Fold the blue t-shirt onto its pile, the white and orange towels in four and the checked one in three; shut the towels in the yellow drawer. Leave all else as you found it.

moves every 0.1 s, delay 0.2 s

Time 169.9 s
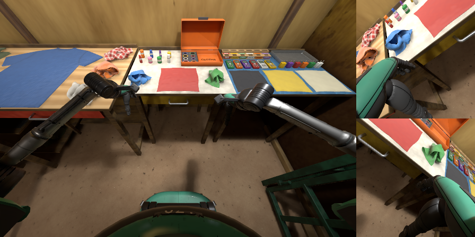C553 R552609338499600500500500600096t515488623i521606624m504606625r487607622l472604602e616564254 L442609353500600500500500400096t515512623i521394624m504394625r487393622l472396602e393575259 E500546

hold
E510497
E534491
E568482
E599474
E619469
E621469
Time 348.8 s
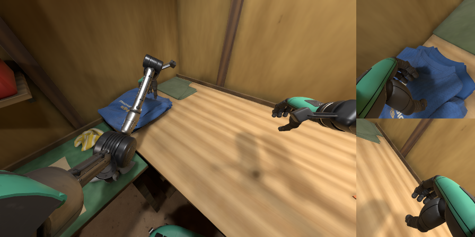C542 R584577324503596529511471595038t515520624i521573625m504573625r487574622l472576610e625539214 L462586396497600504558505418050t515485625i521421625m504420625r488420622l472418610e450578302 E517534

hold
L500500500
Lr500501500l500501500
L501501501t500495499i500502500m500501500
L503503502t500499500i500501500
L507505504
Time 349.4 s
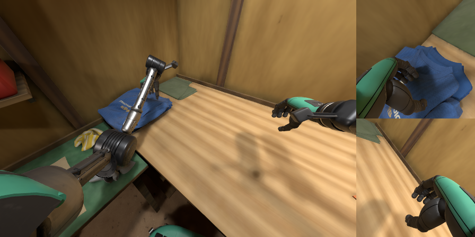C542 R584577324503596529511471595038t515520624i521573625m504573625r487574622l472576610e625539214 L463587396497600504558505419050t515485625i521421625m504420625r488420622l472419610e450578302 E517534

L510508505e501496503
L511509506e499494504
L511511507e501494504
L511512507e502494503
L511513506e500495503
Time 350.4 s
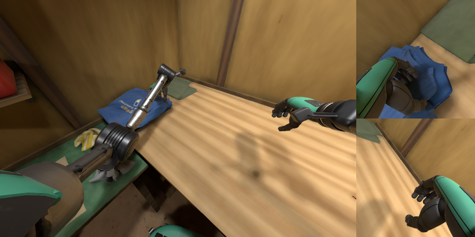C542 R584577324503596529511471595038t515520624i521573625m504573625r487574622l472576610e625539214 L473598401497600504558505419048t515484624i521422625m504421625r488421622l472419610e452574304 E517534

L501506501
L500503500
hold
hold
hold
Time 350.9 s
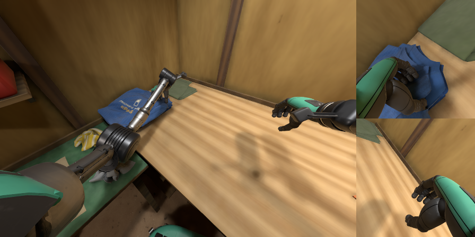C542 R584577324503596529511471595038t515520624i521573625m504573625r487574622l472576610e625539214 L473602402497600504558505419048t515484624i521422625m504421625r488421622l472419610e453574304 E517534

Lt500498500i500502500m500502500r500502500l500501500
L500501499t500494499m500501500r500506500l500506500
L501501499t501483497i500508499m500504499
L501500499t502472493i500514497m500507498r500505500l500505500
L501499499t503469490i500518496m500510498r500504500l500503500
Lt502478492i500514497m500509498r500505500l500505500
L501500499t501491498i500508499m500507500r500507500l500507500
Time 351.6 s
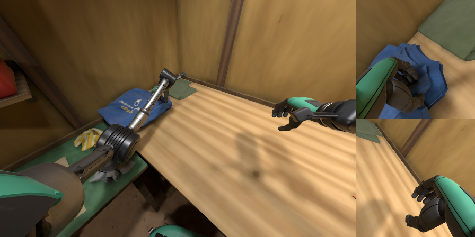C542 R584577324503596529511471595038t515520624i521573625m504573625r487574622l472576610e625539214 L474603402497600504558505419027t516469622i521430624m504425624r488426622l472425610e453575304 E517534

L501500498t500500502i500505500r500507500l501507500
Lt499504503i500503500m500503501r500506500l501506500
Lt499505503i500503500r500506500l500505500
Lt499505502i500501500
L501499499t499506502i500499501m500500501r500502500l500501500
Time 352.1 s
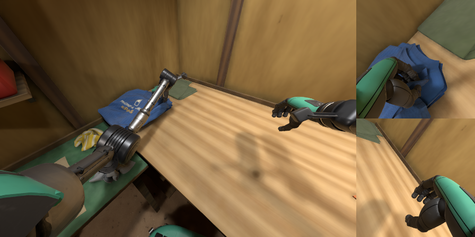C542 R584577324503596529511471595038t515520624i521573625m504573625r487574622l472576610e625539214 L474603401497600504558505419005t517456620i521438624m504435624r488434622l473433610e453575303 E517534

Lt499511503i500496502r500498499l500497500
L501500499t499510503
L501500499t500505502i500500501m500501501r500500499l500499500
Lt500498500i500502500r500505500l500505500
L500499499t501489497i500506498m500502499
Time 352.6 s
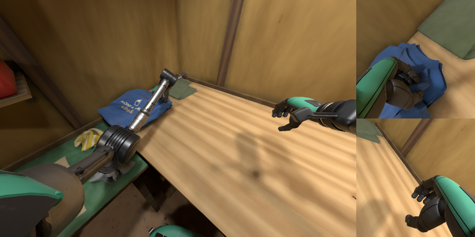C542 R584577324503596529511471595038t515520624i521573625m504573625r487574622l472576610e625539214 L474603401497600504558505419017t515468624i521436625m504435625r488436621l472434610e453575303 E517534

L500499499t501486496i500507498m500504499r500505500l500505500
L500500499
L500500499t501488496i499506498m500504499
L501500499t501486494i499508497m500504498r500502500l500501500
Lt502482492i499511496m500505498r500503500l500501500
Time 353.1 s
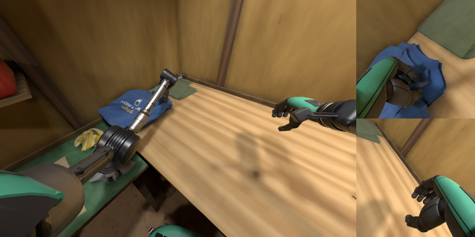C542 R584577324503596529511471595038t515520624i521573625m504573625r487574622l472576610e625539214 L474603400497600504558505419004t516460622i521442624m504439625r487441622l472440610e453576303 E517534

L501500498t503479490i500513495m500506498l500502500
Lt503476488i500515494
Lt503475488i499516494m500506498
L500499499t503475487m501507497r500502500l501501500
Lt503475487i499517493l501501500
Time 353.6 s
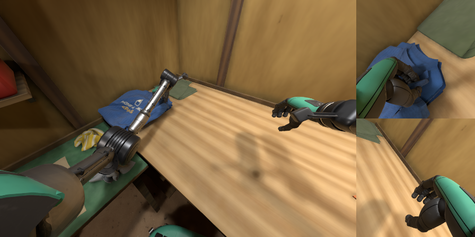C542 R584577324503596529511471595038t515520624i521573625m504573625r487574622l472576610e625539214 L475603400497600504558505419001t516457622i521441624m504441624r487443622l472442610e453576303 E517534

Lt503475487i500519493m501508497r500503500l500502500
hold
Lt503474486
Lm500508497l500501500
Li498519492r500502499
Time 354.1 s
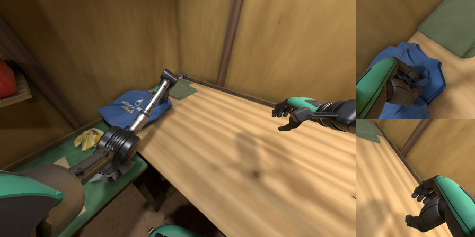C542 R584577324503596529511471595038t515520624i521573625m504573625r487574622l472576610e625539214 L475603400497600504558505419000t517457622i522441625m505442624r487445622l472444610e453576303 E517534

Lt502473486
Li497519492
Lt502473486m500508496
L501500499l500501500
L502499499
L504498498
L506496497
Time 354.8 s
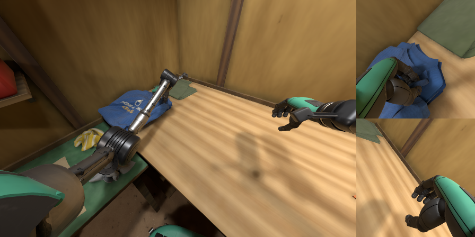C542 R584577324503596529511471595038t515520624i521573625m504573625r487574622l472576610e625539214 L475603400497600504558505419000t516457622i521441625m504442624r487445622l472445610e453576303 E517534

L508495496
L510495495
L510496495
L509498495
L507499496
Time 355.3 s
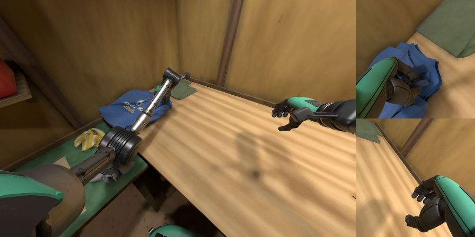C542 R584577324503596529511471595038t515520624i521573625m504573625r487574622l472576610e625539214 L478601398497600504558505419000t516456622i520441625m504442624r487445622l472445610e455576302 E517534

L505500496
L504500497
hold
hold
hold
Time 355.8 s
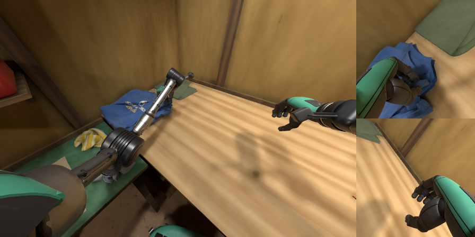C542 R584577324503596529511471595038t515520624i521573625m504573625r487574622l472576610e625539214 L482600396497600504558505419000t516456622i520441625m504442624r487445622l472445610e456577302 E517534

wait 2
L500500500
hold
L499500501
L498500501
L496500502
L494500504
L492500505
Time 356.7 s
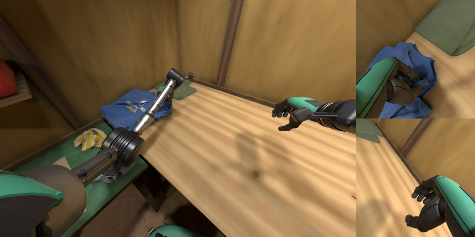C542 R584577324503596529511471595038t515520624i521573625m504573625r487574622l472576610e625539214 L482601396497600504558505419000t516456622i520441625m504442624r487446622l472445610e456577302 E517534

L491500505
L491500505
L491500506
L492500505
L493500504
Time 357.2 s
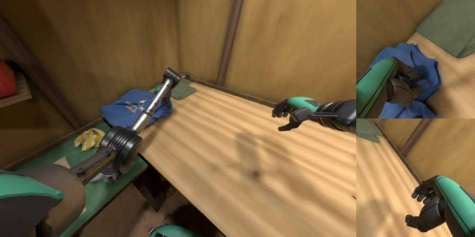C542 R584577324503596529511471595038t515520624i521573625m504573625r487574622l472576610e625539214 L478601399497600504558505419000t516456622i520441625m504442624r487446621l472445610e455576303 E517534

L495500503
L497500502
L498500501
hold
hold
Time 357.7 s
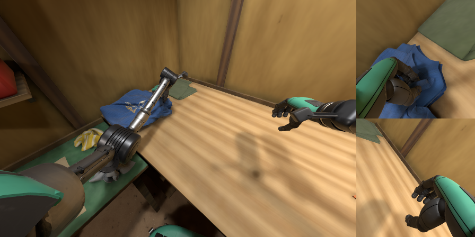C542 R584577324503596529511471595038t515520624i521573625m504573625r487574622l472576610e625539214 L475601401497600504558505419000t516456622i520441625m504442624r487447621l472445610e454575303 E517534

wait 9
Lt502484492i500512495m500502498r500495501l500495500
Lt500507500i500496499m500490500r500484501l499487501
Lt499526503i501483500m500483501r500480500l500481501
Lt499530503i500480500m500485501r501485500l500484500
L500499500m500487501r500490500l501486499
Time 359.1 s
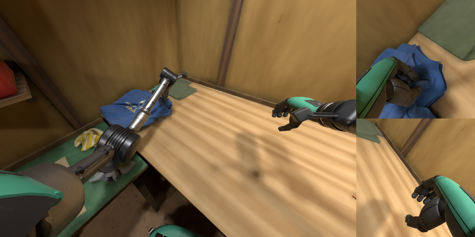C542 R584577324503596529511471595038t515520624i521573625m504573625r487574622l472576610e625539214 L474601401497600504558505419005t515458622i521439625m504437624r487438622l471437610e453575303 E517534

Lt500510500i500494500m500494500r500493500
Lt500502500l501494499
hold
hold
Lr500499500
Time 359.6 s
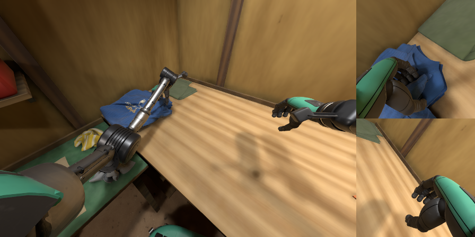C542 R584577324503596529511471595038t515520624i521573625m504573625r487574622l472576610e625539214 L474601401497600504558505419049t515485625i521421625m504422625r487422622l473419609e453575304 E517534

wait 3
L500499500
hold
hold
L500499499
hold
L500499500
hold
L500499500
hold
hold
L499495499
L497489498
L495480497
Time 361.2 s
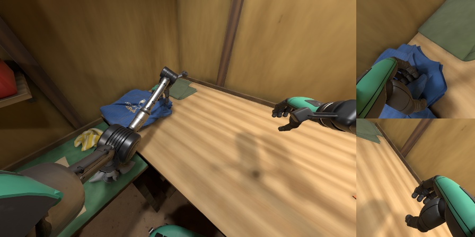C542 R584577324503596529511471595038t515520624i521573625m504573625r487574622l472576610e625539214 L474601401497600504558505419049t515485625i521421625m504422625r487421622l473419609e454575304 E517534

L493475495
L488473490500502500500
L483475484501505500500
L478478479502507501500e473513492
L476481477502507501500e470513490
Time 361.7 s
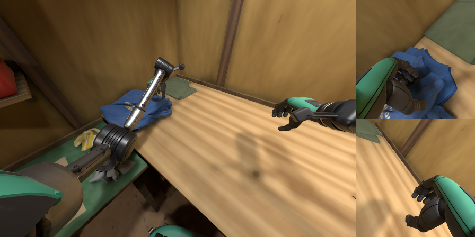C542 R584577324503596529511471595038t515520624i521573625m504573625r487574622l472576610e625539214 L470589397497600505557506418049t515485625i521421625m504422625r487421622l473419609e451574304 E517534

L476482476501508501500
L476482476501508501500
L475482476501508501500
L475483476501508501500
L475482476502508501500
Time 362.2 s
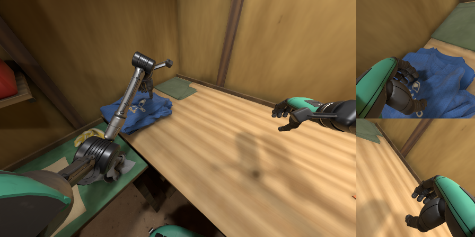C542 R584577324503596529511471595038t515520624i521573625m504573625r487574622l472576610e625539214 L458579385496599510544510411049t515485625i521421625m504422625r487421622l473419609e436581299 E517534

L476482477502508501500
L477484478501507501500
L480486481501506501500
L486489486501505501500
L491493491500503500500
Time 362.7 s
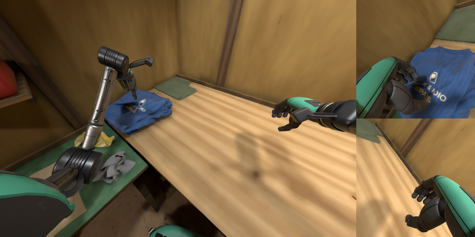C542 R584577324503596529511471595038t515520624i521573625m504573625r487574622l472576610e625539214 L445570373496599514531514406049t515485625i521421625m504422625r487421622l473419609e424585292 E517534

L495496496
hold
hold
hold
R504499497500501500500 L501502499t500505500i500495500m500495500r500494500l500495500
R509499493500502500500 L503505498501498501500t500511500i500489500m500489500r500489500l500490499
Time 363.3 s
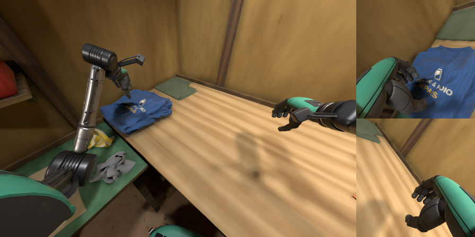C542 R584577324503596529511471595038t515520624i521573625m504573625r487574622l472576610e625539214 L441567370496599514527515405049t515485625i521421625m504422625r487421622l473419609e420585290 E517534

R516499487499504500500 L505509497502496501500t500513500i500488500m500487500r500488500l500489498
R523498483499505500500 L508513496503495501500m500491500
R528498479498505501500 L509516495504494502500i500496500r500496500
R531498477498505501500 L509517495504493502500
R532498476498506501500 L510518495503493502500
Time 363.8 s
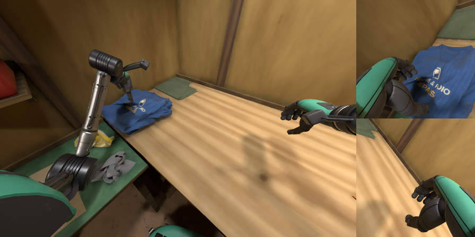C542 R591577319505596528516471594038t515520624i521573625m504573625r487574622l472576610e625538207 L443571369494598517532518407073t514497625i521410625m504409625r487409622l473408608e420588287 E517534

R532498476498507500500 L510518495503493502500
R532498476498506500500 L510518495504493502500
R532498477497506501500 L509518495504493502500
R532498477497507501500 L509518495504492502500
R532498476498507500500 L510518495504493501500
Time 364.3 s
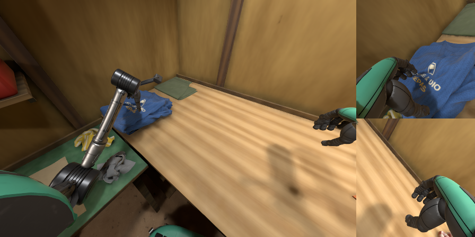C542 R608576307507597524527475593038t515520624i521573625m504573625r487574622l472576610e623537190 L448581367488597523543526413076t514499625i521408625m504408625r487408622l473407607e422593282 E517534

R531497477498506500500e492502477 L510518495503493501500
R529497478498506501500e492503482 L509518495503493502500
R522498484498504501500e494501487 L507519497503495502500
R514500489499502500500e495498491 L504520498502497501500
R506500495 L502521499e497505493
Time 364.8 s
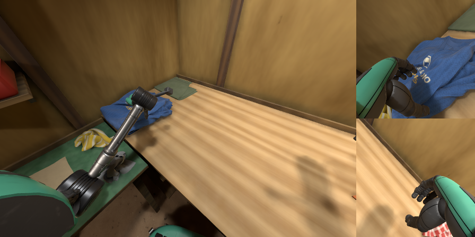C542 R625575295508598520538479590038t515520624i521573625m504573625r487574622l472576610e619537178 L453591365482594527553533422076t514499625i521408625m504408625r487408622l473407607e425597278 E517534

R502499499 L500520500e496501492
L500518500e497500492
L500518499
L500512500
L500508500
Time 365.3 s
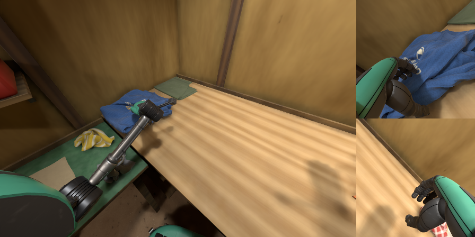C542 R628575292508598519540480589038t515520624i521573625m504573625r487574622l472576610e617535175 L454601364480594528555535424076t514499625i521408625m504408625r487408622l473407607e424599273 E517534

hold
hold
hold
hold
Le494496505
Le481486512
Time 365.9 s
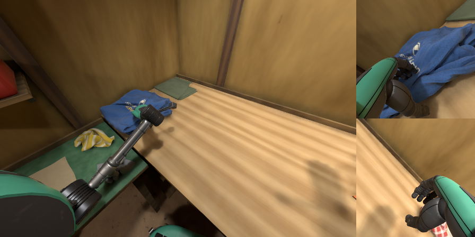C542 R628575292508598519540480589038t515520624i521573625m504573625r487574622l472576610e617535175 L454605364480594528555535424076t514499625i521408625m504408625r487408622l473407607e424600272 E517534

L500500500e473478517
Le472473519
Le475472519
L500500500e478471518
Le481471517
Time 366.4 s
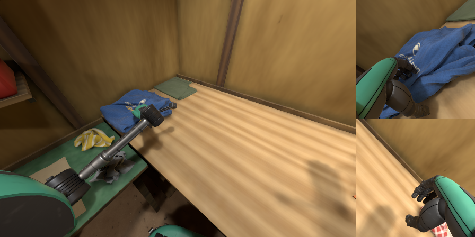C542 R628575292508598519540480589038t515520624i521573625m504573625r487574622l472576610e617535175 L454605364480594529555535424076t514499625i521408625m504408625r487408622l473407607e414592278 E517534

L499500500e484471516
L499500500e488475512
Le494486507
L500500500499500499500
hold
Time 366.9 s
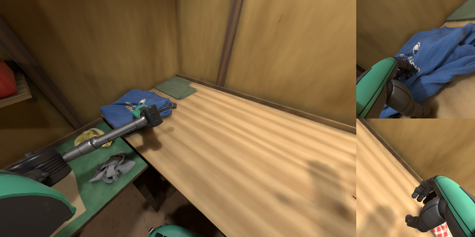C542 R628575292508598519540480589038t515520624i521573625m504573625r487574622l472576610e617535175 L454605364480594529555535424076t514499625i521408625m504408625r487408622l473407607e405577286 E517534

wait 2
Lt501497500i500503500m500503500r500502500l500502501
L500499500t501494500i500504500m500502500r500506500l500505502
Lt501500500i500502500r500501500l500501501
L500499500t500498500i500502500m500502500r500503500l500502501
Lt500489500i500507500m500505500r500505500l500505500
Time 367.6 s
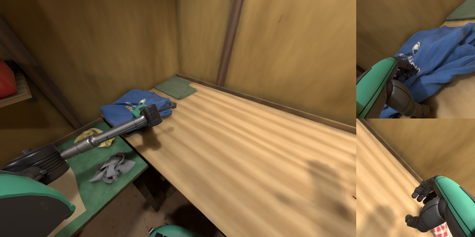C542 R628575292508598519540480589038t515520624i521573625m504573625r487574622l472576610e617535175 L454605364480594528555534424071t515496625i521410625m504410625r487410622l472409608e404576287 E517534

Lt500497500i500503500m500503500r500502500l500502501
Lt500492500i500505500m500503500r500505500l500504500
Lt500504499i500498500m500500499r500498500l500499500
Lt500501500i500501500m500502500r500501500l500502500
Lm500502500
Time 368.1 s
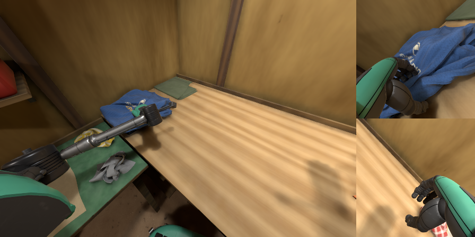C542 R628575292508598519540480589038t515520624i521573625m504573625r487574622l472576610e617535175 L454605364480594528555534424061t515490625i521415625m504413625r487414622l472411609e404576287 E517534

Lt500497500i500503500r500503500l499496499
Li500501500m500501500r500505500l499501498
Lt500487499i500506500m500503500
Lt500499500i500501500m500501500r500502500l500499499
Lt500491499i500506500m500504500r500504500l500502499
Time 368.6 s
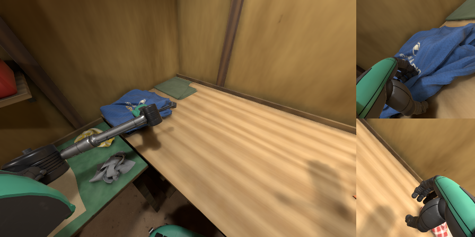C542 R628575292508598519540480589038t515520624i521573625m504573625r487574622l472576610e617535175 L454605364480594528555534424058t515489625i521416625m504415625r487417622l473415610e404576287 E517534

Lt500503500i500502500m500502500r500501500l500501500
Lt500498500m500501500r500504500l500505500
Lt500489498i500506499m500504499r500504500l500504500
Lt500500501i500503500m500505500r500502500l500502500
Lt500502500
Lt500498500i500503500m500501500r500504499l500503500
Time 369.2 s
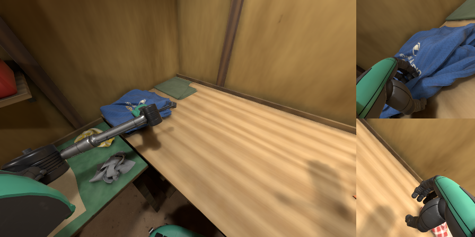C542 R628575292508598519540480589038t515520624i521573625m504573625r487574622l472576610e617535175 L454605364480594528555534424046t515481624i521421625m504418625r487422622l472421609e404576287 E517534

Lt500501500i500502500m500502500r500502499l500502500
Lt500499500m500501500r500504500l500504500
Lt500494499i500505500m500504500r500504500l500503500
Lt500499500i500504500m500504500r500503500l500502500
Lm500505500
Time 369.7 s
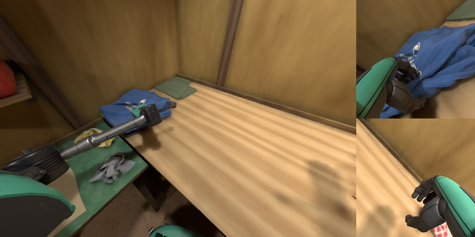C542 R628575292508598519540480589038t515520624i521573625m504573625r487574622l472576610e617535175 L454605364480594528555534424041t515479624i521424625m504422625r487425621l472424609e404576287 E517534

Lt500501500m500501500r500503500l500502500
Lt501493499i500505499m500502499l500503500
Lt501485497i500508499m500504499r500503500
Lt502476493i500514497m500507498
Lt502473490i499517496m500509498r500503500l500502500
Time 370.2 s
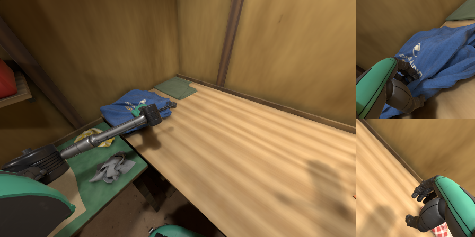C542 R628575292508598519540480589038t515520624i521573625m504573625r487574622l472576610e617535175 L454604364480594528555534424033t515474624i521428625m504425625r487429622l472428609e404576287 E517534

Lt502478491i499516495m500509498r500504500l500504500
Li499515496m500508499r500505500l500505500
Lt502487495r500505500
Lt502486494i500517495m500507498r500505500l500503500
Lt502484493i500518495m500508498r500505500l500503500
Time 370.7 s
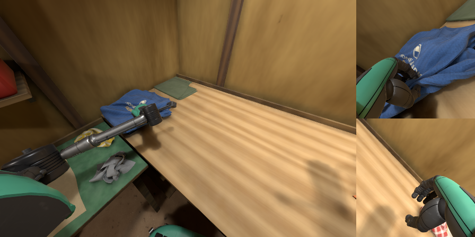C542 R628575292508598519540480589038t515520624i521573625m504573625r487574622l472576610e617535175 L454604364480594528555535424006t516455619i520435624m504433624r487433622l472433609e404576287 E517534

Lt502484492i500519494m501509498r500505499l500503500
Lt502483492r500505499l500503500
Lt502482491i499519493m501509497r500505499l500503500
Li498520493
Lt502481491m500509497r500505499
hold
Lt502481490l501501500
Lt502480490i500521493m500509497r501506498
hold
Ll500501500
Li499522492m501510497l500501500
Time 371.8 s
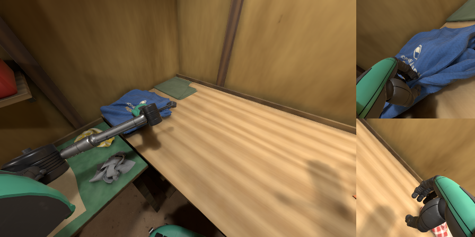C542 R628575292508598519540480589038t515520624i521573625m504573625r487574622l472576610e617535175 L454604364480594529555535424004t516454620i520435626m504436625r487438622l473439609e404576287 E517534

Lt502479489
Ll500501500
hold
L501503499m500510496l500501500
L503503497499500500500i499522492
L507502495
L511501493
L515500491
L517499489
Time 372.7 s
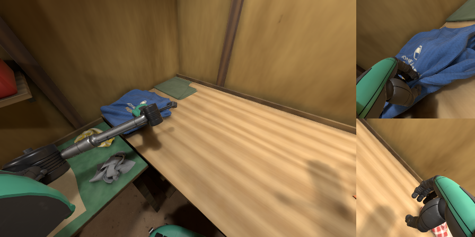C542 R628575292508598519540480589038t515520624i521573625m504573625r487574622l472576610e617535175 L455604363480594528555535424003t517454620i522436626m504437625r487439622l473441609e405576287 E517534

L518498489t502478489i498522492l500501500
L518499489r501504499
L518500489i498523491
L518500490t502478488m500509496
L519501490l500501500
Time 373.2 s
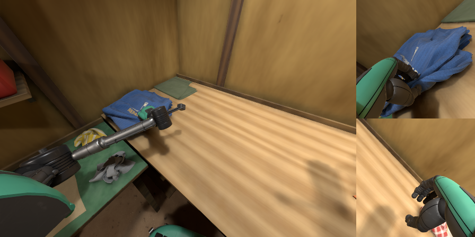C542 R628574292508598519540480589038t515520624i521573625m504573625r487574622l472576610e617535175 L464603358480594528555534424002t517454621i521436626m504438625r488441621l473442609e410579289 E517534

L519502490r500504499
L519502490e524524490
L518501490e531535479
L516502489r500504498e530531478
L515502490e525522484
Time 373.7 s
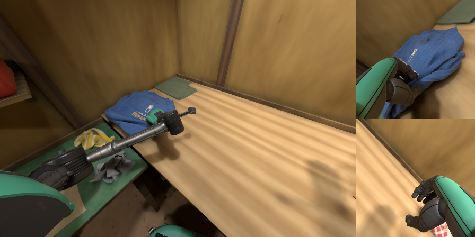C542 R628575292508598519540480589038t515520624i521573625m504573625r487574622l472576610e617535175 L474604352480594528555534424002t517454621i520436626m503438625r488442622l473443609e420586289 E517534

L513502492e519515489
L510501495e513509493
L506500498e508504496
hold
L500500499
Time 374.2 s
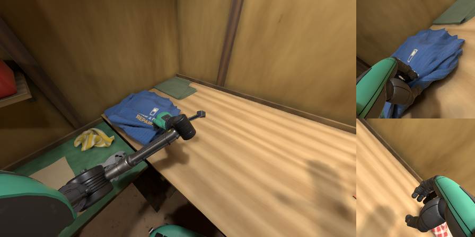C542 R628575292508598519540480589038t515520624i521573625m504573625r487574622l472576610e617535175 L481605348480594527555534424002t517454621i520436626m503438625r487443621l473443609e432597281 E517534

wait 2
Li500524491
hold
L501500500
L503500500
L507500499499499499500m501509497e511504497
L513500498498499498500e520507494
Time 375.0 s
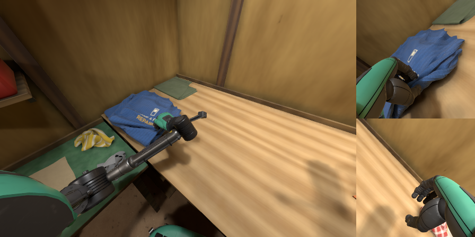C542 R628575292508598519540480589038t515520624i521573625m504573625r487574622l472576610e617535175 L482605348480594528555534424002t516454621i519436626m503438625r487443621l473443609e432597280 E517534

L518500497498499498500t503477488e527508493
L522500497497499498500m501509496e531507493
L524500497496498497500l500501500e533505493
L525500498497498497500e533503493
L525500497497498497500e532501494
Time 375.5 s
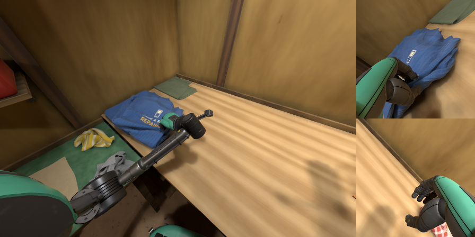C542 R628575292508598519540480589038t515520624i521573625m504573625r487574622l472576610e617535175 L489606347482596524557529423002t517454621i519436626m504439625r488443621l473443609e443601278 E517534

L525500497496498497500i501524491e530500494
L525500497496499497500e529498495
L525501497497499497500e527497495
L524500498497498497500t501476487m500510496e526495496
L525500498497498496500e525493497
